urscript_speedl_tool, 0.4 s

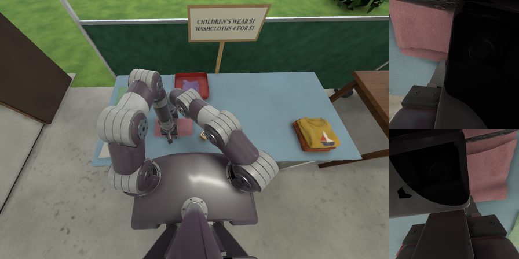R -152 821 446, 0 100 -4, -100 0 -3, 41. L -151 825 334, 0 100 -2, 100 0 2, 41. Base. Camera 843, 0 91 42, 100 0 0

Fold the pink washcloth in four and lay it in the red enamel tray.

speedl(in_tool([0.000, -0.001, 0.025, 0.00, 0.00, 0.00]), a=5) # right
rq_move(143) # right
speedl(in_tool([0.000, 0.002, 0.022, 0.00, 0.00, 0.00]), a=5) # left
rq_move(143) # left
set_base([0.000, 0.000, 0.000])
